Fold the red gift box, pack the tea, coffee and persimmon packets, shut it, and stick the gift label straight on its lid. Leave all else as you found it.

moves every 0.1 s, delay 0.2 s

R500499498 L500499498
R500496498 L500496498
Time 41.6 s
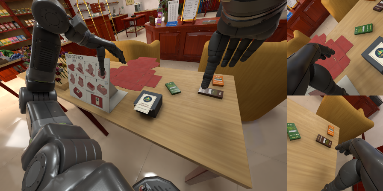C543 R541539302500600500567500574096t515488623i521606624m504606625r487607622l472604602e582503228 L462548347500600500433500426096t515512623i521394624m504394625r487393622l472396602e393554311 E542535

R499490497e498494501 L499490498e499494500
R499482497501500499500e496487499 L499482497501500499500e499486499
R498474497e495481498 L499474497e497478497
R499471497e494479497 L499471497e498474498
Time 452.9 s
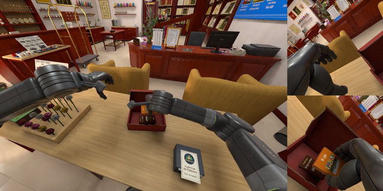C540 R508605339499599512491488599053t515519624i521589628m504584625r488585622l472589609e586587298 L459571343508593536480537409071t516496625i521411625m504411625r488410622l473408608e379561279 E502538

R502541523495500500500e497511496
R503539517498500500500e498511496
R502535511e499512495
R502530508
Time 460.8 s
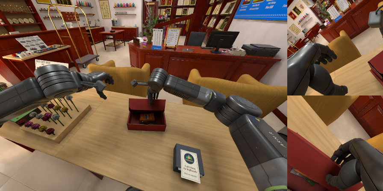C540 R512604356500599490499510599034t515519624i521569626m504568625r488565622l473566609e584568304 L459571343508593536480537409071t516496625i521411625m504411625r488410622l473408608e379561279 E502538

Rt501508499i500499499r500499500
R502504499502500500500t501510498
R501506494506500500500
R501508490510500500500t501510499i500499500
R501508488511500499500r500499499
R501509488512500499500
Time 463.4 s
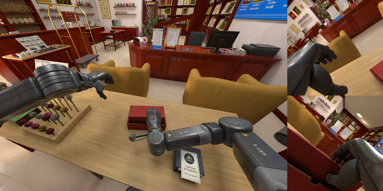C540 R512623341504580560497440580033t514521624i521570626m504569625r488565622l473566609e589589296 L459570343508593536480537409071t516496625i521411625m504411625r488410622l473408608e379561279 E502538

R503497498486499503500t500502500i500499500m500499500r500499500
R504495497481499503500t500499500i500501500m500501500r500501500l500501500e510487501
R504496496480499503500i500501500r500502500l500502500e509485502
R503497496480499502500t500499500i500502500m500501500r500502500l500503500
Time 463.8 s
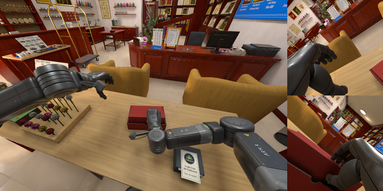C540 R512623341502584554498447584034t515520624i521570626m504570625r488565622l473566609e591588295 L459570343508593536480537409071t516496625i521411625m504411625r488410622l473408608e379561279 E502538

R502500495481500501500t500497500i500502500m500501500r500503500l500503500
R501502497481500499500t500494500i500506500m500505500r500507500l500507500
R500505498481500499500t500490500i500510500m500511499r500514500l501514500
R500508500482500500500t500493500m500511499r500514500
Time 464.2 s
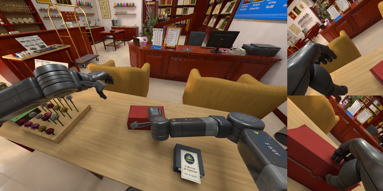C540 R512623339499596530498470596039t515519625i521573626m504574626r488568622l473569609e593583296 L459570342508593536480537409071t516496625i521411625m504411625r488410622l473408608e379561279 E502538

R500512501485500500500m501510499l500508500
R501514500490500500500m501505500l499505500e498500501
R501513499494500500500i500502500m500499501
R501508499497500500500m500497501
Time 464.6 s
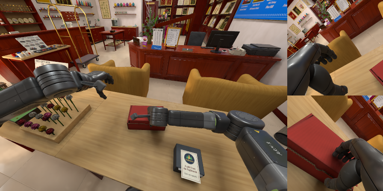C540 R512626338500600506498494600057t514511625i521582626m504585625r487583622l473582610e592582297 L459570343508593536480537409071t516496625i521411625m504411625r488410622l473408608e379561279 E502538

Ri500501499m500496500
R501500499
R501497499m500497500
R503484498503500500500
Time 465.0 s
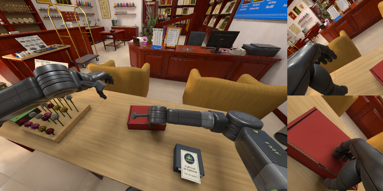C540 R512630337500600500498500600058t515511624i521583626m504585625r487583622l472586610e591582297 L459570342508593536480537409071t516496625i521411625m504411625r488410622l473408608e379561279 E502538

R505468499506500500500i500500501
R514457499507499501500m500501500
R523454499507497501500m500501500e525476493
R531454500508497500500e532474488
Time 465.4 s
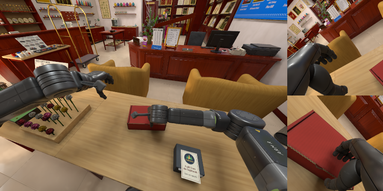C540 R513624337500600504498496600057t515511624i521583625m504582625r487583622l472586610e592580297 L459570342508593536480537409071t516496625i521411625m504411625r488410622l473408608e379561279 E502538

R534455500508497500500
R534456500508497501500
R535456500508496501500
R534456500508497501500
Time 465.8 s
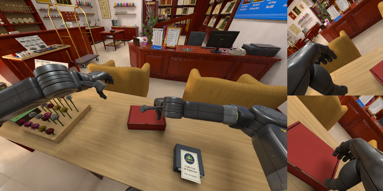C540 R523607338499599514494486599057t515511624i521583626m504583625r487583622l472586610e603571293 L459570343508593536480537409071t516496625i521411625m504411625r488410622l473408608e379561279 E502538

R535456500508497500500
R535457500508498501500e529479470
R535457501508497501500
R535457501508498501500
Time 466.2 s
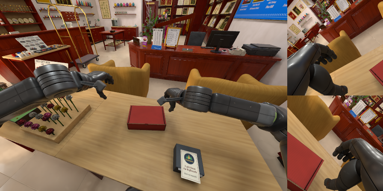C540 R536590339497597525490475596057t515511624i521583626m504583625r487583622l472586610e616564283 L459570343508593536480537409071t516496625i521411625m504411625r488410622l473408608e378561279 E502538

R533460501508498501500
R522473500
R509489500502499500500
hold
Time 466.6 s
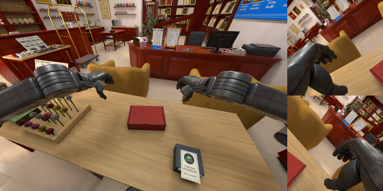C540 R550573340495593536488464593057t515511624i521583626m504583625r487583622l472586610e626558270 L459570343508593536480537409071t516496625i521411625m504411625r488410622l473408608e378561279 E502538

hold
hold
R500499499
B499500499
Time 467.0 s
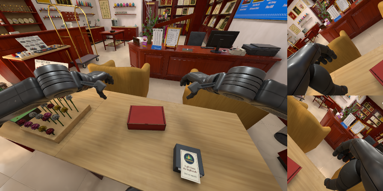C540 R552571340495593537487463592057t515511624i521583626m504583625r487583622l472586610e628557268 L459571343508593536480537409071t516496625i521411625m504411625r488410622l473408608e378561279 E502538

B494499494
B484499483
B471498470
B459498458
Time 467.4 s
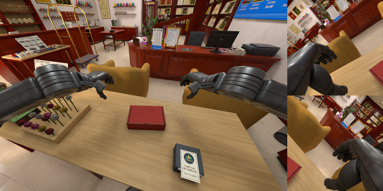C540 R552571340495593537487463592057t515511624i521583626m504583625r487583622l472586610e628557267 L459571342508593536480537409071t516496625i521411625m504411625r488410622l473408608e379561278 E502538

B450497448
B442497440
B437497434
B434498431
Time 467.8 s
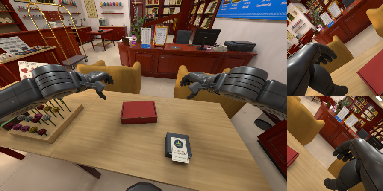C540 R552571339495593537487463592057t515511624i521583626m504583625r487583622l472586610e628557266 L459570341508593536480537409071t516496625i521411625m504411625r488410622l473408608e378561277 E502538

B433498430
B436498433
B442498439
B448498445
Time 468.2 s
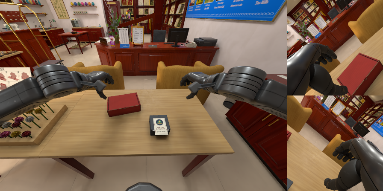C540 R552571339495593537487463592057t515511624i521583626m504583625r487583622l472586610e627557267 L458571342508593536480537409071t516496625i521411625m504411625r488410622l473408608e378561278 E502538

B456497454
B468497466
B480498479
hold
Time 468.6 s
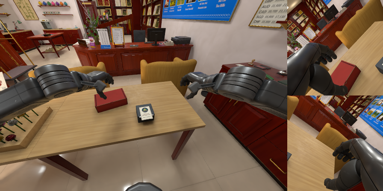C539 R552570340495593537487462592057t515511624i521583626m504583625r487583622l472586610e628557269 L459570343508593537480538409071t516496625i521411625m504411625r488410622l473408608e378561280 E502538

hold
hold
hold
hold
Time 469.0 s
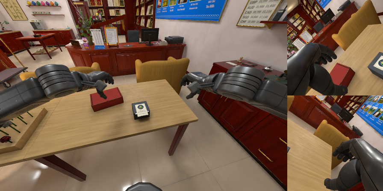C539 R552571340495593537487462592057t515511624i521583626m504583625r487583622l472586610e628557269 L459570343508593536480537409071t516496625i521411625m504411625r488410622l473408608e378561280 E502538

hold
hold
hold
hold
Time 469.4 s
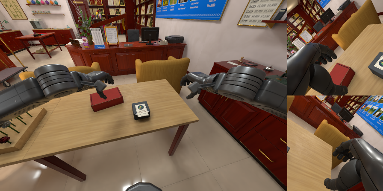C540 R552571340495593537487463592057t515511624i521583626m504583625r487583622l472586610e628557268 L459570343508593536480537409071t516496625i521411625m504411625r488410622l473408608e378561279 E502538

R484515500504499501500t500503500i500497500m500497500r500497500l500498500
R469530500508499501500t500509500i500492500m500491500r500491500l500492500
R459540499511498502500t500512500i500489500m500488500r500488500l500490500
R458539500511498502500t500511500i500488500m500488500r500488500l500490499
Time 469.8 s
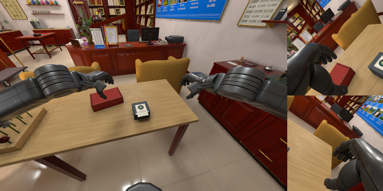C540 R551572340495592539487461591057t515511624i521583626m504582625r487583622l472585610e627558269 L459570343508593536480537409071t516496625i521411625m504411625r488410622l473408608e378561279 E502538

R458540499511497503500t500508500i500494500m500495500r500494500l500491500
R458539499511497502500t500503500i500495500m500496500r500496500l500496500e473537522
R459540499511498502500t500499500m500499500l500497500e471539519
R459540500512498502500t501504499i500495499m500497500e468540516
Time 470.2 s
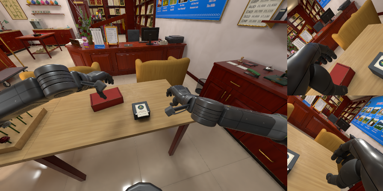C540 R534588341491586551486448584031t515524625i521570626m504569625r488570622l472573609e620570278 L459570343508593536480537409071t516496625i521411625m504411625r488410622l473408608e379561279 E502538

R460539500511498503500t500502500i500499500m500499500e468542511
R460539500511498503500e467541508
R460539500511498502500e465539505
R463536500511498502500e466534502
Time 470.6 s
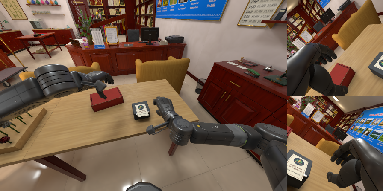C540 R518603341487577563485436575025t515526624i521566625m504567625r488568622l472570609e608586285 L459571343508593536480537409071t516496625i521411625m504411625r488410622l473408608e379561279 E502538

R475524499
R490510499503499501500
hold
hold
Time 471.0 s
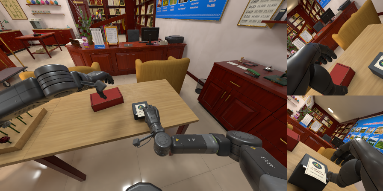C540 R504617342484568572485427566026t515526625i521567626m504567625r488568622l472570609e595599286 L459571343508593536480537409071t516496625i521411625m504411625r488410622l473408608e379561279 E502538

hold
hold
hold
R501498500
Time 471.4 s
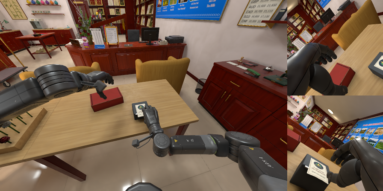C540 R504617342483567572485426566026t515526625i521567626m504567625r488568622l472570609e595600286 L459571343508593536480537409071t516496625i521411625m504411625r488410622l473408608e379561279 E502538

hold
R502498500
hold
hold
hold
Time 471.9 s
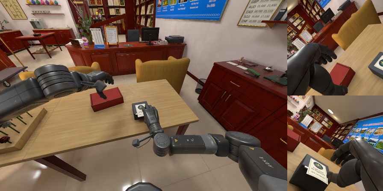C540 R504617342483567572485426566026t515526625i521567626m504567625r488568622l472570609e595599286 L459571343508593536480537409071t516496625i521411625m504411625r488410622l473408608e379561279 E502538

R499513506
R497527512
R496534516e491510498
R496529517e490507501
R497520516
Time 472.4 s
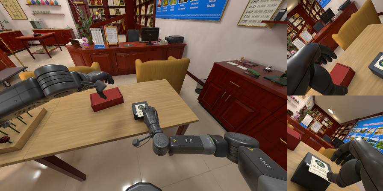C540 R503622345483567572485426566026t515526625i521567626m504567625r488568622l472570609e594601285 L459571343508593536480537409071t516496625i521411625m504411625r488410622l473408608e379561279 E502538

R497512515
R498504512
R499502511
R500500506
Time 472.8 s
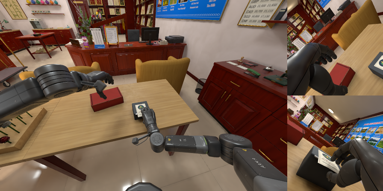C540 R502631351483567572485426566026t515526625i521567626m504567625r488568622l472570609e591603286 L459571342508593536480537409071t516496625i521411625m504411625r488410622l473408608e379561279 E502538

hold
hold
hold
hold
hold
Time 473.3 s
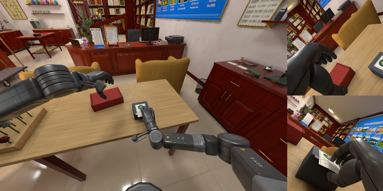C540 R501632354483567572485426566026t515526625i521567626m504567625r488568622l472570609e590603286 L459570343508593536480537409071t516496625i521411625m504411625r488410622l473408608e379561279 E502538

R500499499
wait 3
Rt500505500i500493500m500495500r500494500l500495500
hold
Rt500505500i500493500m500495500r500494500l500495500
R501499499t500505500i500493500m500495500r500494500l500495500
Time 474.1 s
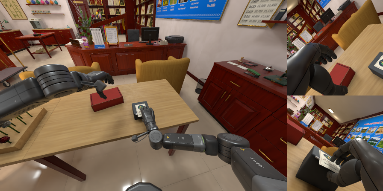C540 R501632354483567572485426566021t515528625i521564626m504565625r487565622l472567609e589603286 L459570343508593536480537409071t516496625i521411625m504411625r488410622l473408608e379561279 E502538

Rt500505500i500493500m500495500r500494500l500495500
Rt500505500i500492499m500495500r500494499l500495500
Rt500505500i500494499m500495500r500494499l500495500
Rt500505500i500498499m500495500r500494500l500495500
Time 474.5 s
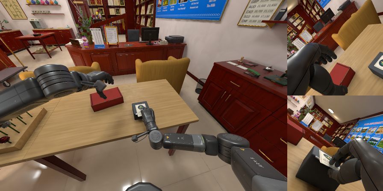C540 R501632354483567572485426566007t515535625i521555626m504558626r487557622l472561609e590604286 L459570343508593536480537409071t516496625i521411625m504411625r488410622l473408608e379561279 E502538

Rt500505500m500494500l500495500
Ri499497499m500499499r500497500l500495500
Rt501507497i499494498m500498498r500496500l500494500
Rt501507497
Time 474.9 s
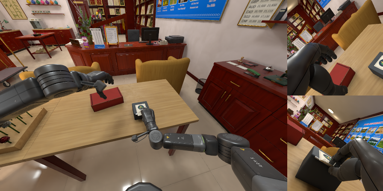C540 R501631354483567572485426565000t515539625i522554626m504554626r487551622l472555609e590603287 L459570343508593536480537409071t516496625i521411625m504411625r488410622l473408608e379561279 E502538

R501500499t501509497i499492498m500496499r500497500l501497500
Rt501509497i499491497
Rt501510497i499490497m500496499
Rt501511496m500496498
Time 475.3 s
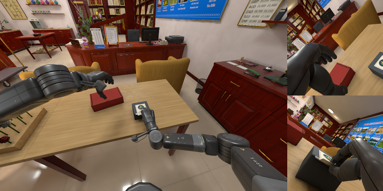C540 R501632354483567572485426565000t515541624i521553626m504554625r487547622l472550609e590603286 L459570343508593536480537409071t516496625i521411625m504411625r488410622l473408608e379561279 E502538

Rt501512495i499489496
Rt501513495m501495498
Rt501514494i499488495
Rt501515494
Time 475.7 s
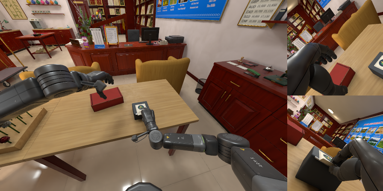C540 R501631354483567572485426565000t515541624i520552626m504553625r487547622l473549609e590603286 L459571343508593536480537409071t516496625i521411625m504411625r488410622l473408608e379561279 E502538

Rt502516494i500487495
Rt502517493i500486494m500494497
R501496499
R500488501500500500500t501518492i498485493
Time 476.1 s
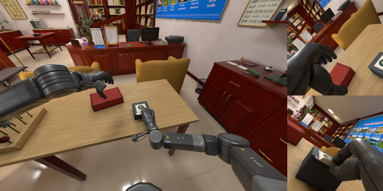C540 R501631354483567572485426565000t515542624i521552626m505553626r487547622l473549609e590603286 L459570343508593536480537409071t516496625i521411625m504411625r488410622l473408608e379561279 E502538

R500479503t501520492i497484494e501490507
R499472505t502521491m500494497e501486509
R499470506t502522490i497483493e500485510
R499465507t502526488i499483492m500493497e500484510
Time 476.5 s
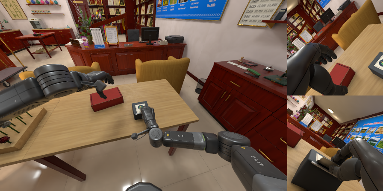C540 R501627356483567572485426566000t515542624i521552626m504553625r487547622l473549609e590602287 L459570342508593536480537409071t516496625i521411625m504411625r488410622l473408608e379561278 E502538

R499466509t504527487i500483492e499484511
R498465514t504528486i501482492e497482512
R497464515t504529486m501491496e496481512
R497461516e496478512
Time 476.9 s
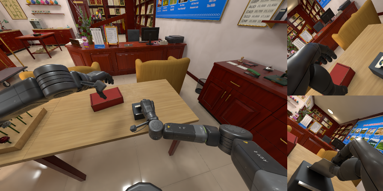C540 R500615360483567572485426565000t516541624i522550626m503552625r487547622l473549609e590596292 L459570342508593536480537409071t516496625i521411625m504411625r488410622l473408608e379561279 E502538

R505457512499501500500t503530485i497480491m501490495e503476510
R519456505498502500500t503531484i497480490m501490494e514473505
R535458497496504499500t504532483i497479490e526472498
R546463492494504499500e534472491
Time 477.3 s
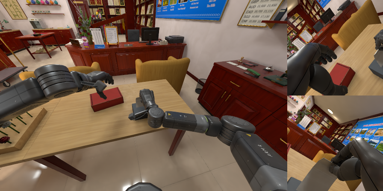C540 R500600365484568572485427566000t515541624i521550626m503552626r487547622l473549609e589588296 L459571343508593536480537409071t516496625i521411625m504411625r488410622l473408608e379561278 E502538

R551467490493505499500e538473486
R552469490493505499500e539474482
R552468489494505499500e537472479
R552469489493505499500
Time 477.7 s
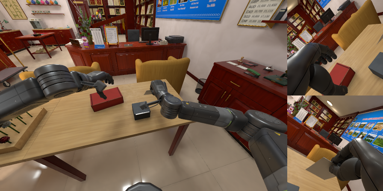C540 R518586362489573567489432573000t515542624i521551626m503551625r487547622l473549609e601577293 L459571342508593536480537409071t516496625i521411625m504411625r488410622l473408608e379561279 E502538

R542475491494504499500
R522486494
hold
hold
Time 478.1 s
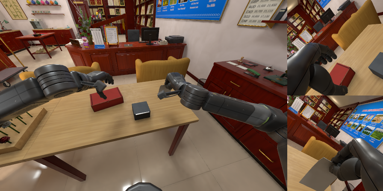C540 R535576359493579561492439578000t515542624i521551626m503551625r487547622l473549609e614567285 L459571343508593536480537409071t516496625i521411625m504411625r488410622l473408608e378561279 E502538

hold
R500499500
Ri497478489m502489494
B503500504
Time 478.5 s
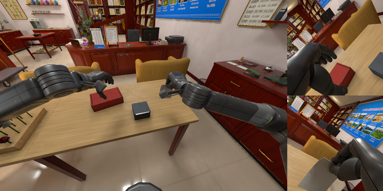C540 R536576358494579561492439579000t515542624i521551626m503551625r487547622l473549609e615566284 L459571343508593536480537409071t516496625i521411625m504411625r488410622l473408608e379561279 E502538

B511501514
B523502529
B536504544
B547505558
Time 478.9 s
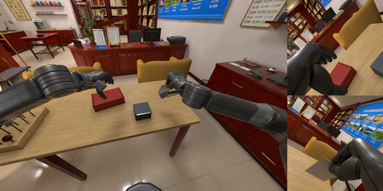C539 R536575359494579561492438578000t516542624i521550626m504551625r487547622l473549609e616567283 L459570343508593537480538410071t516496625i521411625m504411625r488410622l473408608e379561281 E502538

B554507568
B558508574
B560508575
B559508574
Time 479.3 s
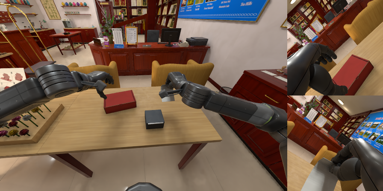C540 R536576359493579561492439579000t516542624i521550626m504551625r487547622l473549609e616567278 L458571343508593536480537409071t516496625i521411625m504411625r488410622l473408608e380561279 E502538

B554507569
B546506559
B537504547
B526502532
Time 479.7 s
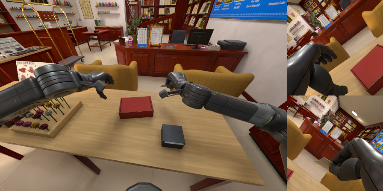C540 R536576358494579561492439579000t516542624i521550626m504551625r487547622l473549609e616566278 L459571342508593536480537409071t516496625i521411625m504411625r488410622l473408608e380561278 E502538

B513501517
hold
Rt504532484i497477489
hold
